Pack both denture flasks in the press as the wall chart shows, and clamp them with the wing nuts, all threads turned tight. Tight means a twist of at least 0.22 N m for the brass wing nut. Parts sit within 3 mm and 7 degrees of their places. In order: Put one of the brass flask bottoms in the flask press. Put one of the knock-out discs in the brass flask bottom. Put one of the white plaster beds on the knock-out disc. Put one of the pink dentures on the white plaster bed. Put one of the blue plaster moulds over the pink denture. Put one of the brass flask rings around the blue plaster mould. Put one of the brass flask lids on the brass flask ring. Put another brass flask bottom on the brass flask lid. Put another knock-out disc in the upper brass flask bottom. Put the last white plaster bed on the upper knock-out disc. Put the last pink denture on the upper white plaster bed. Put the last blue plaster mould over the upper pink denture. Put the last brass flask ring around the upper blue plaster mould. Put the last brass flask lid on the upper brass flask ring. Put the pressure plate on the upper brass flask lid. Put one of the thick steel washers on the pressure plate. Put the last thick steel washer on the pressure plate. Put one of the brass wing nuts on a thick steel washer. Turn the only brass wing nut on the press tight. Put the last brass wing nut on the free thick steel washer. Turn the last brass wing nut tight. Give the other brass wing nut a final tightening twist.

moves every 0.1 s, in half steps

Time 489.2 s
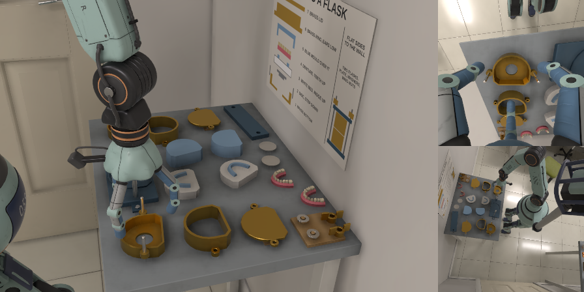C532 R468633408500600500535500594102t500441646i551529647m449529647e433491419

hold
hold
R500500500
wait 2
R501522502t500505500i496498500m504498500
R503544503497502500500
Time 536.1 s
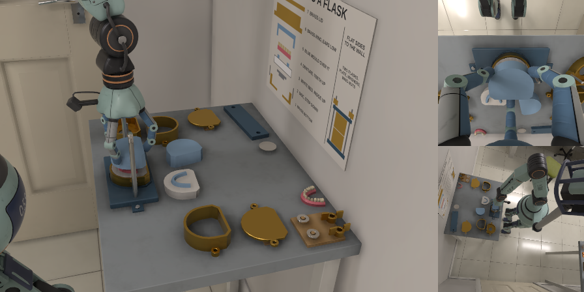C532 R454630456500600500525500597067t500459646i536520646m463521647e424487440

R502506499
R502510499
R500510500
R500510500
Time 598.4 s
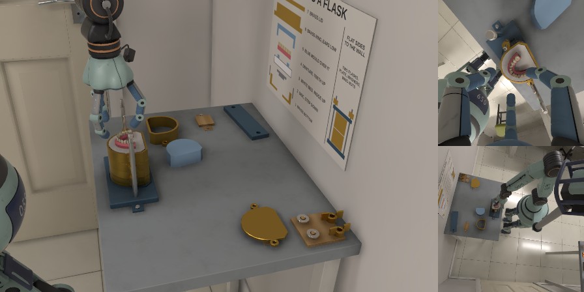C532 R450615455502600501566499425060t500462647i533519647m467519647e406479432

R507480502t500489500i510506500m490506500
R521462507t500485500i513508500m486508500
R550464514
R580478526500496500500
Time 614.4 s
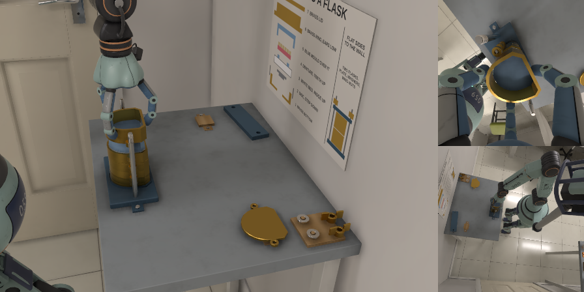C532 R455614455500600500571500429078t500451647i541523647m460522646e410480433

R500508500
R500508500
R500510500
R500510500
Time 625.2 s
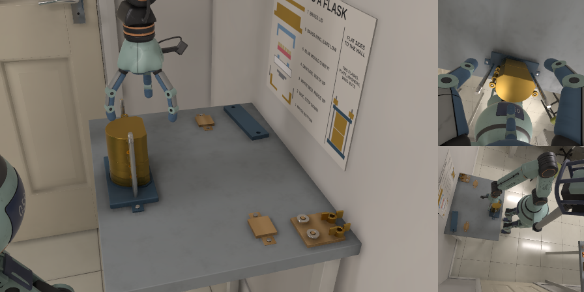C532 R467609466500600500508500400124t500430647i561535647m439535647e414482436

R581516589500420500500
R581524589500418500500
R583526587502418499500
R585528591502418499500
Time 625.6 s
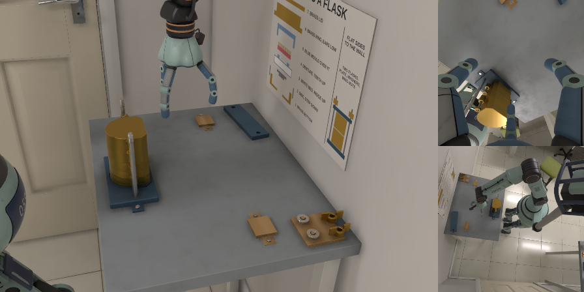C532 R485614485499600500564500423125t500430647i561535647m439535647e429492448

R585530591502418499500
R585530591502416499500
R583528590503418497500
R581530589503420497500
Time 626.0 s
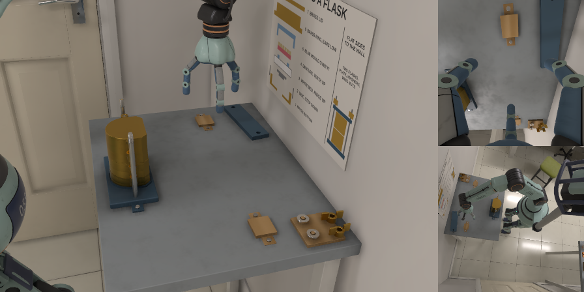C532 R503621505499600500597501475125t500430647i561535647m439535647e443508461

R583534587502420499500
R580546584502422499500
R573560578500428497500
R552572556502448496500
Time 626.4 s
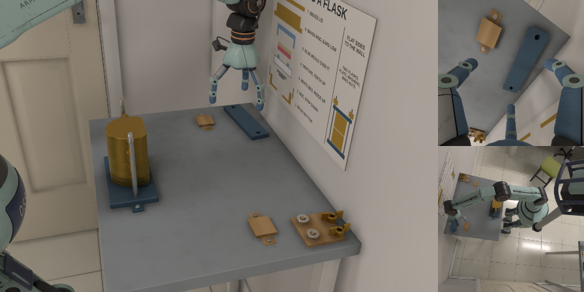C532 R519631522499600499595501530125t500430647i561535647m439535647e454534473

R532572533503470497500
R517556515502486499500
R508534504
R503518500
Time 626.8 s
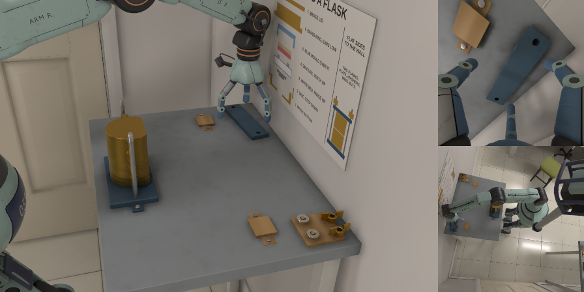C532 R522642525499600500592501539125t500430647i561535647m439535647e457548476

hold
hold
hold
hold
R503508500
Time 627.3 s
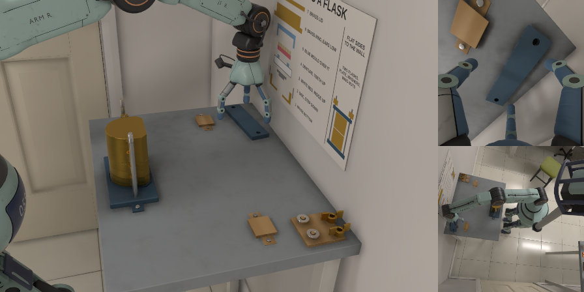C532 R522642525500600500592500539125t500430647i561535647m439535647e457549476

R506518501
R506526501
R506524501
R503518500
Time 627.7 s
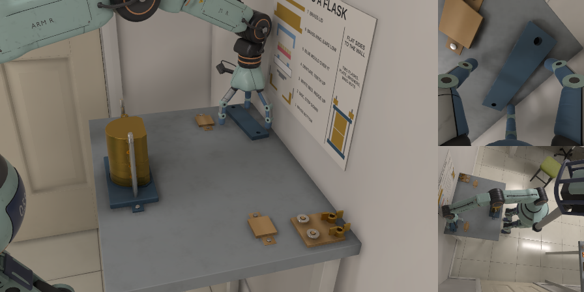C532 R523647525499600500592501539125t500430647i561535647m439535647e458553477

R500510500
hold
hold
hold
R497498500t500506500i496497500m504498500
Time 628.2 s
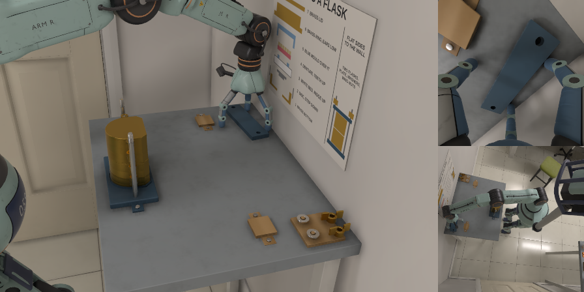C532 R523648525500600500592500539125t500430647i561535647m439535647e458554477

R493498498498500504500
R488496494498500507500i496497500m504498500
R484498493496500508500i500499500m503498500
R480498491496500508500i494496501m505495501
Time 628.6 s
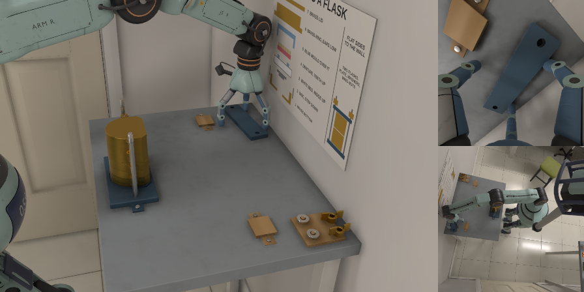C532 R521648524496600498592505539117t500436647i558535646m443535646e458554477

R478498492496500508500t500506501i486491502m513491502
R478498492498500507500t500513501i478486501m520486501
R480500491t500515500i478485499m522485499
R481500492t500494499i508502499m493502499
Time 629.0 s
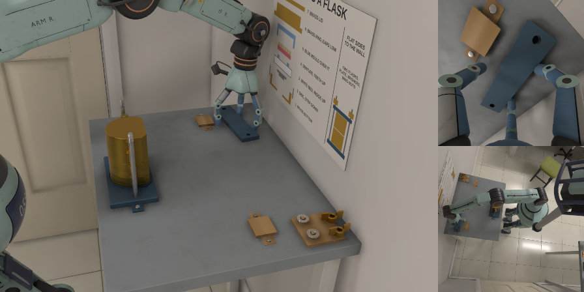C532 R517647522492600497592509539084t500447648i541526647m459526648e458551476

R485500494i517508499m483507499
Rt500489499i521510498m479510498
Ri508504499m489505498
Ri501500500m499501500
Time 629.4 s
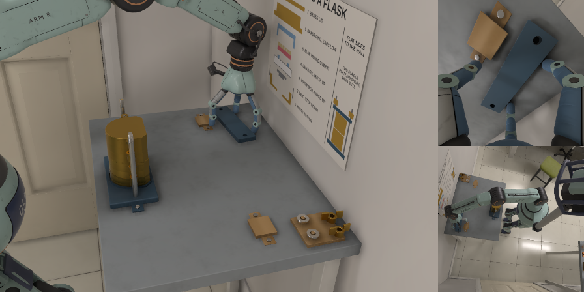C532 R515647522492600497592509539116t500436647i558533646m441533646e457548476

Ri497499500m503499500
R504500502t500508500i495497500m506497500
R520502509500500497500t500505500i495498500m505497500
R535506515501500494500t500502500i495497500m505497500
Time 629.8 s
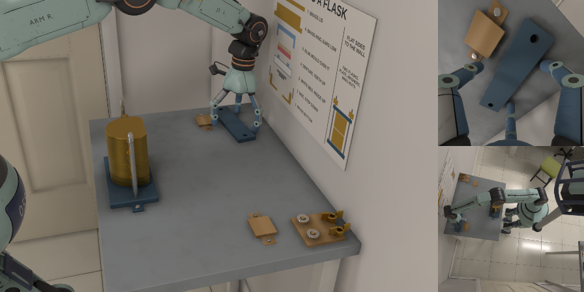C532 R517647523492600497592508539106t500441647i554531646m446531646e458551477

R527506512502500496500t500499500i495497500m506497500
Ri495497500m505497500
Rt500502500i495498500m506497500
R500502500t500503500i495497501m506497501
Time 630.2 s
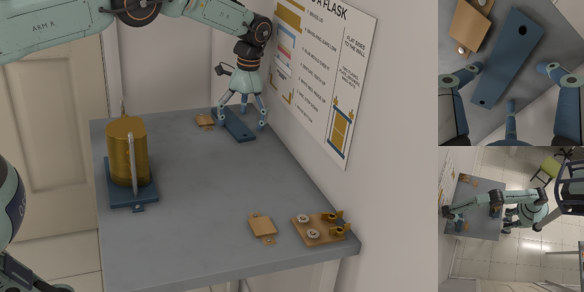C532 R521648524494600498592506539099t500441647i549528646m451528646e459555477

Rt500504500i495497501m505497501
R500506500t500499500i495497500m505497500
R500508500m505498500
R500510500i496498500m505498500
Ri495498500m505498500
R497512500
